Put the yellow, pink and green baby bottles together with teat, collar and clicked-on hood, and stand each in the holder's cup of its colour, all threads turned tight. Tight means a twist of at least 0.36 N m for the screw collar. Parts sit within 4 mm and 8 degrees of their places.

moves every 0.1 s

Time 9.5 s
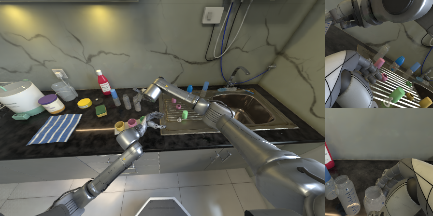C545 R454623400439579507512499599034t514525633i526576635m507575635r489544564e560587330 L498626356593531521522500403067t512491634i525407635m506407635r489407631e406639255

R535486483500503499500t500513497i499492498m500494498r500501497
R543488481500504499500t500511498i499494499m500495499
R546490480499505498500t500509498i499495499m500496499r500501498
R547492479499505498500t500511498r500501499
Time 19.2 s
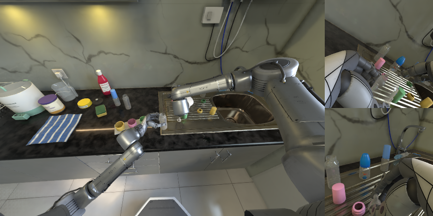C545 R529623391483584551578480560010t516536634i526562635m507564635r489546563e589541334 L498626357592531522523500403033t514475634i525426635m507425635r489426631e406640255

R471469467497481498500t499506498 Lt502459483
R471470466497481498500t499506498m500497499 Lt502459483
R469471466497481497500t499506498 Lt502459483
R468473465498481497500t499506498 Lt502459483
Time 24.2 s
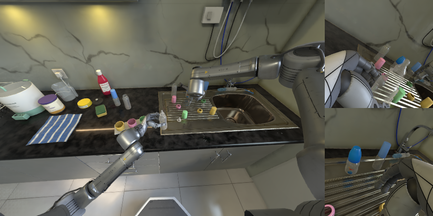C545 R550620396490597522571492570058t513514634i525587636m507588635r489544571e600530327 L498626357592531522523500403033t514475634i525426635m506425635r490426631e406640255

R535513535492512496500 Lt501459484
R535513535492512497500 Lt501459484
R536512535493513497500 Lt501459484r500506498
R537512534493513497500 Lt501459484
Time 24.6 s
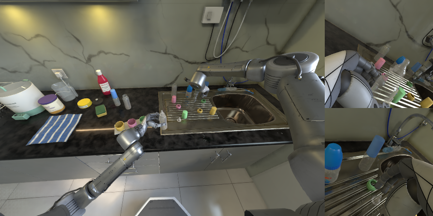C545 R567627413498600509584497554058t513514634i525587636m507588635r489544571e595538331 L498626357592531522523500403033t514475634i525426635m506425635r489426631e406640255

R537512534493512498500 Lt501459484
R536513530494509499500 Lt501459484
R534513525496506499500 Lt501459484
R526513517499504499500 Lt501459484
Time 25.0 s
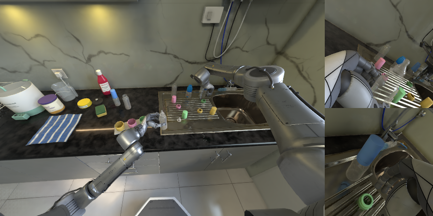C545 R582633425499600499590501544058t513514634i525587636m507588635r489544571e585549335 L498626357592531522523500403033t514475634i525426635m506425635r489426631e406640254

R517512510 Lt501459484
R508508503501500499500 Lt501459484
Lt501459484
Lt501459484
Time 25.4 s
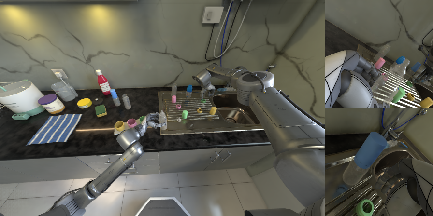C545 R586636427500600499590500543058t513514634i525587636m507588635r489544571e582555335 L498626357592531522523500403033t514475634i525426635m506425635r489426631e406640254

R499498499 Lt501459483
Lt501459483
Lt501459484
R499500498t500502500i500498500m500498500 Lt501459484
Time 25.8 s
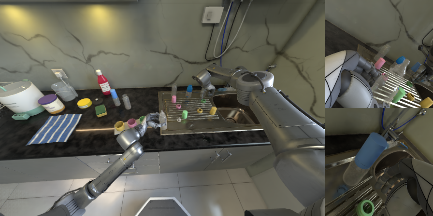C545 R585636427500600500590500543057t513514634i526587636m507588635r489544571e581555335 L498626357592531522523500403033t514475634i525426635m506425635r489426631e406640255

R499509498t501506500i500495500m500495500 Lt500459484
R499518498m500495500 Lt500459483
R499522498501501500500t501505500i500495500m500495500 Lt500459483
R499519498t501504500i500495500m500495500 Lt500459484
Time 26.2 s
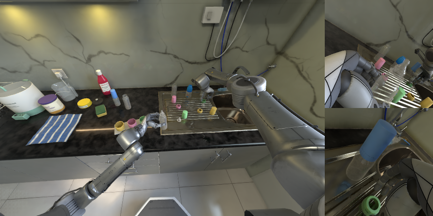C545 R585644427500600500591500542046t513520634i525582636m507582635r489544571e579559336 L498626357592531522523500403033t514475634i525426635m506425635r489426631e406640255

R499513498t501504500i500495500m500495500 Lt500459484
R500507498t501504500i500495500m500495500 Lt500459484
R500503498t501504500i500495500m500495500 Lt500459483
R499501498t501504500i500495500m500495500 Lt500459483
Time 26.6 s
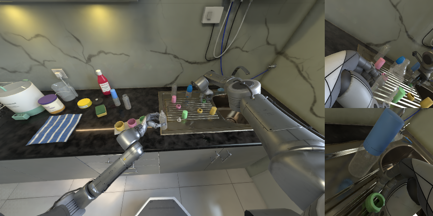C545 R585647427500600500591500542035t514524634i526575636m507576635r489544571e576563336 L498626357592531522523500403033t514475634i525426635m506425635r489426631e406640255

Rt501504500i500495500m500495500 Lt500459483
Rt500500499i500499500m500499500 Lt500459484
Rt501516496i499492498m500493497r500500499 Lt500459484
Rt503532490i498485495m499486494r500500497 Lt500459483
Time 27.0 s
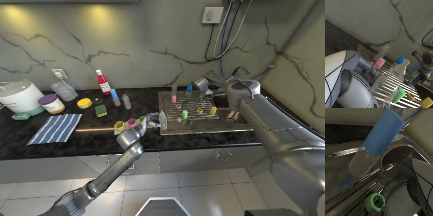C545 R585647427500600500591500542033t514525634i526574636m507574635r489544571e576563336 L498626357592531522523500403033t514475634i525426635m506425635r489426631e406640255

R499498497t505543483i497478492m499480491 Lt500459483
R493490494500499500500t505541484r500500497 Lt500459483
R485482489500497500500t505541483i497478493m500480492r500500497 Lt500459483
R474477482499492500500t504541483r500500497 Lt500459483
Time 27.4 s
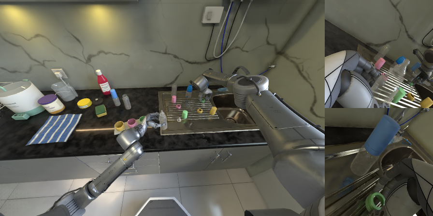C545 R581643424500600501589500545029t515527634i526573635m507573635r489544567e580558335 L498626357592531522523500403033t514475634i525426635m506425635r489426631e406640254

R465477475498485500500t504541483r500500497 Lt500459483
R458477470498477500500t504541483r500501497 Lt500459483
R456478467497472499500t504541483m499479491r500501497 Lt500459483
R456478466496470499500t504541483i497478492r500501497 Lt500459483
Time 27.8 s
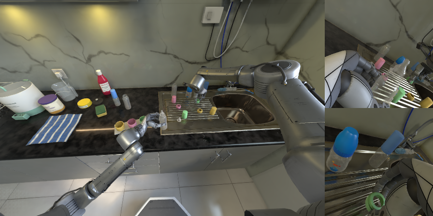C545 R566635414502600499573500569029t515527634i526573635m507573635r489545563e591544333 L498626357593531522523500403033t514475634i525426635m506425635r489426631e406640255

R457477466496469499500t504541482r500501497 Lt500459483
R459475465497468499500t504541482 Lt499459483
R460474464497468499500t504541482r500501499 Lt499459483
R461473465497469499500t504541483r500501499e508474492 Lt499459483
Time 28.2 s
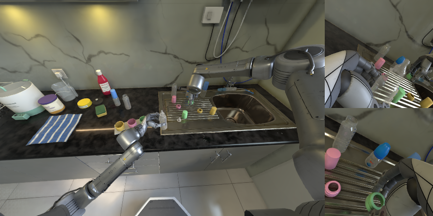C545 R547625398506600496530502595029t515527634i527573635m507573635r489546561e597533329 L498626357593531522523500403033t514475634i525426635m506425635r489426631e406640255

R461472466497469499500t504541483e505476493 Lt499459483
R460471466498469498500t504541482 Lt499459483
R460471466498469498500t504541482 Lt499459483
R460471466498468498500t504541482 Lt499459483
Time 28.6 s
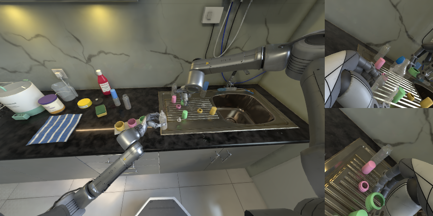C545 R531613385511599498486504599029t515527634i527573635m507573635r489546560e599523326 L498626357592531522523500403033t514475634i525426635m506425635r489426631e406640255

R460471466498468498500t504541482 Lt499459483
R460472466499469498500t504541483 Lt499459483
R459472466500469498500t504541483 Lt499459483
R458474466500469498500t504541483 Lt499459483
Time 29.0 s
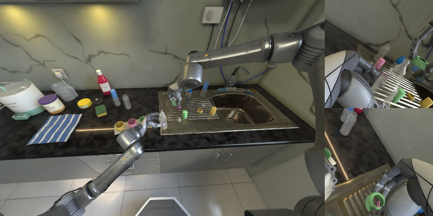C545 R515602371515599503445506583029t515527634i527573635m507573635r489546560e598516324 L498626357592531522523500403033t514475634i525426635m506425635r489426631e406640255

R458476466499471498500t504541482 Lt499459483
R460480468500477498500t504541482 Lt499459483
R464485471500484499500t504541482 Lt499459483
R472494478500491500500t504541483i496478492e482494506 Lt499459483
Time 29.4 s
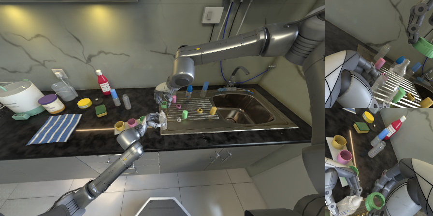C545 R499595359516598508423508563029t515527634i527573635m507573635r489546560e592512326 L498626357592531522523500403033t514475634i525426635m506425635r489426631e406640255

R483503486t504541483 Lt499459483r501505499
R493513492t504541482 Lt499459483
R499519496t504541482 Lt499459483
R502520498t504541482 Lt499459483
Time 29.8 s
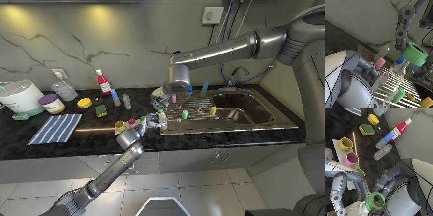C545 R496601356515599508422507562029t515527634i527573635m507573635r489546560e587513328 L498626357592531522523500403033t514475634i525426635m506425635r490426631e407640255

R502517499t504541483 Lt499459483r500506498
R501510499t504541483 Lt499459483
Rt505541482m499480491 Lt499459483
Rt505541482 Lt499459483
Rt505541482 Lt499459483
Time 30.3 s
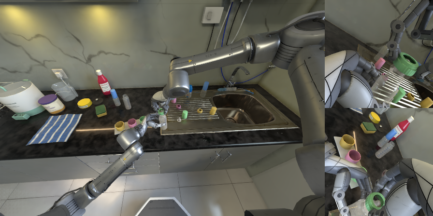C545 R497605356515599508422507562029t515527634i527573635m507573635r489546560e587516329 L498626357592531522523500403033t514475634i525426635m506425635r490426631e407640255

R501500499t504541483 Lt499459483
R502505500499500501500t504541483 Lt499459483
R502510500498500503500t504541483 Lt498459483
R502510500t504541483 Lt498459483
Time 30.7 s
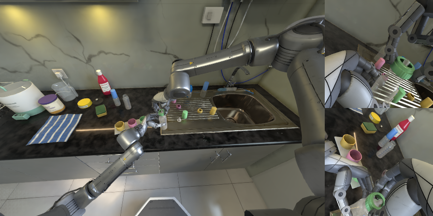C545 R497608357513599506422507562029t515527634i527573635m507573635r489546560e588518330 L498626357592531522523500403033t514475634i525426635m506425635r490426631e407640255

R502507500499500501500t504541483 Lt498459483
R502503500t504541483 Lt498459483
R502502501t504541483 Lt498459483
R502502502496500503500t504541483 Lt498459483
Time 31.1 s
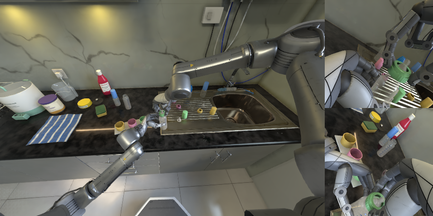C545 R498609357512599505422507562029t515527634i527573635m507573635r489546560e589520330 L498626357592531522523500403033t514475634i525426635m506425635r490426631e407640255

R502503501493500505500t504541483 Lt498459483
R503504501493501505500t504541483i496477492 Lt498459483r500505499
R502505499495501504500t504541483 Lt498459483
R500505498t504541483 Lt498459483
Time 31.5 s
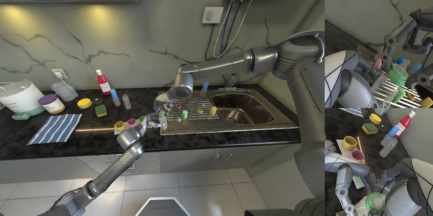C545 R498611357506600496422507562029t515527634i526573635m507573635r489546560e593524329 L498626357592531522523500403033t514475634i525426635m506425635r490426631e406640255

R500504498t504541483 Lt498459483r500506499
Rt504541483 Lt498459483
Rt504541483m499480492 Lt498459483
Rt504541483 Lt498459483
Rt504541483 Lt498459483r500507498
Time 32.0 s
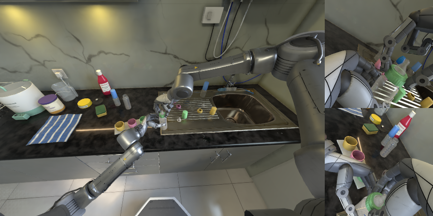C545 R498612357506600496422507562029t515527634i526573635m506573635r489546560e593525330 L498626357592531522523500403033t514475634i525426635m506425635r490426631e406640255

R500501499500502500500t504541483 Lt498459483
R500502498501515499500t504541483 Lt498459483
R501502498502530499500t504541483 Lt498459483
R500501498503544499500t504541483 Lt498459483
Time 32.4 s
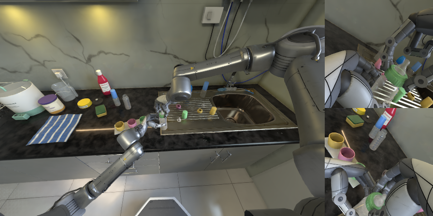C545 R498612357505600495443507582029t515527634i526573635m506573635r489546560e590523330 L498626357592531522523500403033t514475634i525426635m506425635r490426631e406640255

R500501498504553498500t504541483 Lt498459483r500506498
R499501499505557498500t504541483 Lt498459483
R499502499505558497500t504541483e442505514 Lt498459483
R500502499505558497500t504541483 Lt498459483
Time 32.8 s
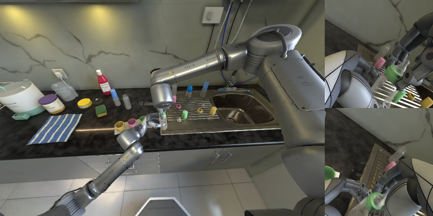C545 R498612357503600497520502598029t515527634i526573635m506573635r489546560e572523335 L498626357592531522523500403033t514475634i525426635m506425635r489427631e407640255

R500502498505558497500t504541483 Lt498459483
R500502498505558497500t504541483e450517506 Lt498459483
R501502497504558497500t504541483e447502500 Lt498459483
R501502498504558497500t504541483e448491495 Lt498459483
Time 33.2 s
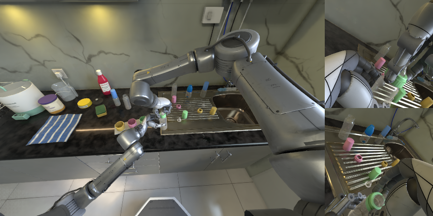C545 R498612357505600500586496551029t515527634i526573635m506573635r489546560e551526337 L498626357592531522523500403033t514475634i525426635m506425635r489427631e407640255

R500501498505558497500t504541483e455494494 Lt498459484i498522493
R500501499505557498500t504541483e466500495 Lt498459484
R501502499505557499500t504541483 Lt498459483
R502502499504558499500t504541483e489517502 Lt498459483
